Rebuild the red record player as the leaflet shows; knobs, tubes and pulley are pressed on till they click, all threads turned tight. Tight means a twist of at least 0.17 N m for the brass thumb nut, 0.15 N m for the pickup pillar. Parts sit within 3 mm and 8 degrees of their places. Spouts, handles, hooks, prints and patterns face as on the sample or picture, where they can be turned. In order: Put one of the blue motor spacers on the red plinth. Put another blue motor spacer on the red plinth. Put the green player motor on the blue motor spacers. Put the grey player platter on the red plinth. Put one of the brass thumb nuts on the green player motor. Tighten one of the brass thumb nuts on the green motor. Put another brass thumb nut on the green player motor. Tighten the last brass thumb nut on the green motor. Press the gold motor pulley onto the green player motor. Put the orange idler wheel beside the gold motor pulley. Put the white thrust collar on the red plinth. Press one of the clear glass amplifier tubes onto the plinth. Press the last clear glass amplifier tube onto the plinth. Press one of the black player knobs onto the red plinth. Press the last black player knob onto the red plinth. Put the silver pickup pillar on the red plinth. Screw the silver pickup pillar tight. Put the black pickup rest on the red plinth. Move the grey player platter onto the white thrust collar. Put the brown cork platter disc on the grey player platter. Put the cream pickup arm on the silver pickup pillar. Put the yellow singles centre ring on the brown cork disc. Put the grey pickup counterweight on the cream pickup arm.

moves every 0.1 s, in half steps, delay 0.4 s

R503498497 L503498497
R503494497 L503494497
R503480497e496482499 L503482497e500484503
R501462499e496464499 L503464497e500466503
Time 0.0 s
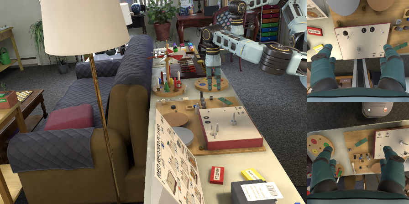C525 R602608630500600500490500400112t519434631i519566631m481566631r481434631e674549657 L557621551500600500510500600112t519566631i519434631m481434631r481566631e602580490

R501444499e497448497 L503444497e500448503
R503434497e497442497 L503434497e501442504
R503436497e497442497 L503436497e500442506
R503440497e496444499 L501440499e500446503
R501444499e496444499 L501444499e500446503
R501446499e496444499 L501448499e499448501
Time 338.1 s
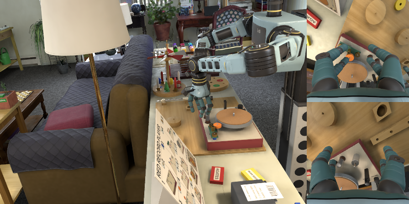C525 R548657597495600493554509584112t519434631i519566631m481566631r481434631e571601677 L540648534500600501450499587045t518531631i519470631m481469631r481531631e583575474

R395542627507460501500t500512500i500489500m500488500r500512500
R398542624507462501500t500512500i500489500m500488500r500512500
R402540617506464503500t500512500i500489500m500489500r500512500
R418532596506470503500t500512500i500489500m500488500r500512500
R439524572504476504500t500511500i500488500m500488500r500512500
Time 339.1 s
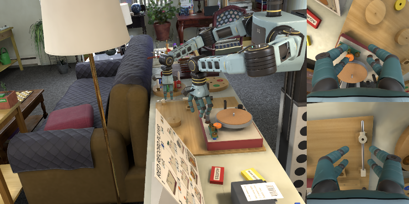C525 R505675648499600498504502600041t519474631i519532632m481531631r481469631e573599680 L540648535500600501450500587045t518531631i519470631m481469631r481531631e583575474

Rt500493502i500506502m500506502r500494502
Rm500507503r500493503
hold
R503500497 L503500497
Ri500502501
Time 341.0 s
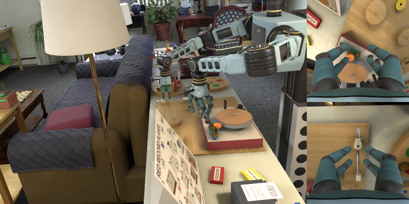C525 R503677650498600499500501600029t519478631i519523631m481522631r481478631e572600678 L540648534500600501450500587045t518531631i519470631m481469631r481531631e584575473

R503508500t500505500i500495500m500495500r500505500
Rt500505500i500495500m500495500r500505500
Rt500500501i500499500m500495500r500505500
R503500500t500499500m500495500r500505500
Rm500495500r500505500
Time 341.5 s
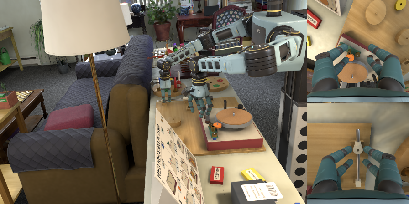C525 R502682650499600500500500600024t519480631i519521631m481520631r481480631e571602676 L540648534500600501450500587045t518531631i519470631m481469631r481531631e584575473

Rm500495500r500505500
R503500500m500495500r500505500
Rt500503499i500495498m500496498r500503498
Rt500507497i500489496m500490495r500509495
Rt500511496i500484494m500485492r500515492
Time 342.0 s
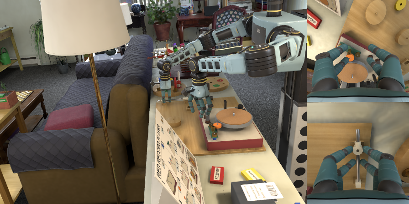C525 R502683650499600500500500600020t519482631i519518632m481512631r481488631e571602675 L540648534500600501450500587045t518531631i519470631m481469631r481531631e584575473

Rt500511496i500484494m500484492r500516492
R506490497
R514474488m500485493
R532456470
R555442442
R579436418
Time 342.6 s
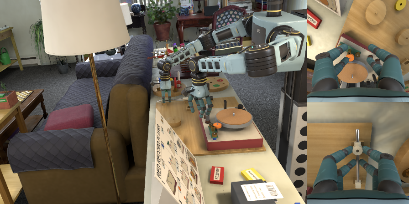C525 R502683650499600500500500600016t519483630i519516631m481509631r481490631e571602675 L540648534500600501450500587045t518531631i519470631m481469631r481531631e584575473

R596436401500500500500
R604442392
R608448388
R608452388
R609454386500502497500
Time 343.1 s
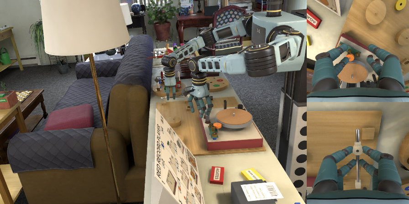C525 R509675643498600500500500600016t519484630i519516631m481509631r481490630e574599681 L540648534500600501450500587045t518531631i519470631m481469631r481531631e584575473

R608458388
R604460389
R600464393
R594466399499500499500
R590470406
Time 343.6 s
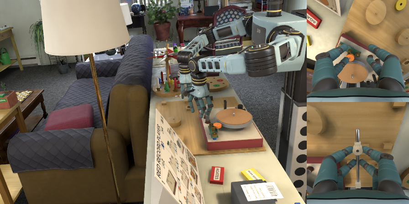C525 R530664620497600500500500600016t519484630i519516631m481509631r481490630e574598683 L540648534500600501450500587045t518531631i519470631m481469631r481531631e584575473

R583474413
R575484425
R561494439
R543502458
hold
